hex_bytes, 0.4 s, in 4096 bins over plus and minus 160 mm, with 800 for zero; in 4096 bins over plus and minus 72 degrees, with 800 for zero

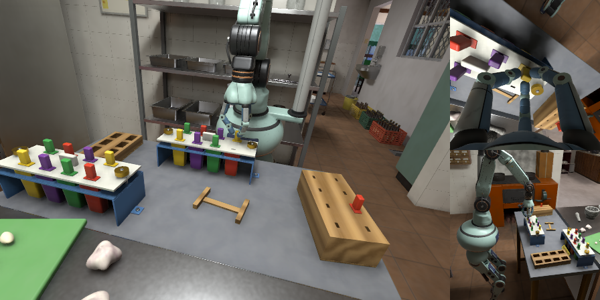R 60 252 635, 2 100 -1, 98 -3 -21, 18, tips 0 -16 145, 15 9 146, -15 9 146. Base. Camera 383, 4 45 89, 100 -8 0

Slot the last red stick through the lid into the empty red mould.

74D92664C8018018A9CEC8007CA80482D81F8007CF81B800800800800
